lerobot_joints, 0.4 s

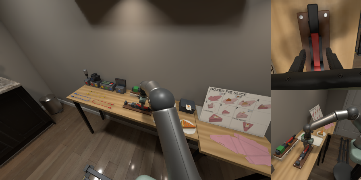R joints -37 47 -12 74 10 59 113, 587 316 68, 0 0 -100, -100 -1 0, 46. Torso joints 502. Camera 14 180 688, 75 28 -60, 35 -94 0
{"j1.pos": -36.9, "j2.pos": 47.3, "j3.pos": -11.6, "j4.pos": 74.2, "j5.pos": 10.1, "j6.pos": 59.3, "j7.pos": 113.3, "grip.pos": 42, "t1.pos": 501.7}

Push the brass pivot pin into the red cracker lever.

{"j1.pos": -28.6, "j2.pos": 42.4, "j3.pos": -5.3, "j4.pos": 80.4, "j5.pos": 4.5, "j6.pos": 57.3, "j7.pos": 82.4, "grip.pos": 42, "t1.pos": 501.7}
